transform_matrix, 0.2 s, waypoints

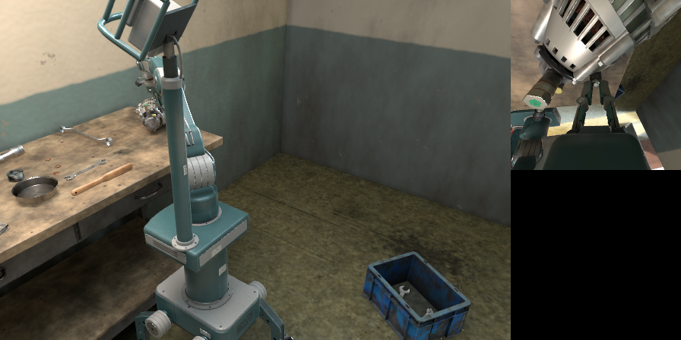R 549 -329 1036, -13 -15 -98, 13 -98 13, 9. Base. Camera -893 938 1748, 50 -71 -49, -81 -58 1
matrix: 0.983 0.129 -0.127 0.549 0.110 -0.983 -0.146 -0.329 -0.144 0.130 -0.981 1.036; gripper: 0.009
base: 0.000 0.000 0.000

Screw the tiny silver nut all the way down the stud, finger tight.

matrix: 0.992 -0.021 -0.124 0.550 -0.039 -0.989 -0.143 -0.328 -0.119 0.147 -0.982 1.037; gripper: 0.019
